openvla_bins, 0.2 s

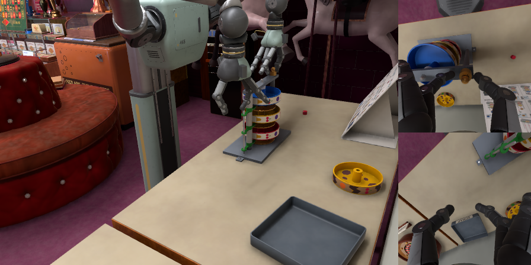R 101 -74 926, 5 90 43, 91 -22 35, 41, tips 0 -30 145, 23 102 129, 0 29 147, -23 98 133. L 277 -239 1213, 3 92 39, 72 -29 63, 36, tips 0 27 145, 23 -101 131, 0 -27 147, -23 -103 129. Base. Camera 1385, -6 -90 -43

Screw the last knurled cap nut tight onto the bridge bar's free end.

128 128 128 128 128 128 83 128 128 128 128 128 128 128 128 128 128 128 128 129 128 128 126 49 94 73 128 128 128 128 128 128 128 128 128 128 128 128 128 128 128
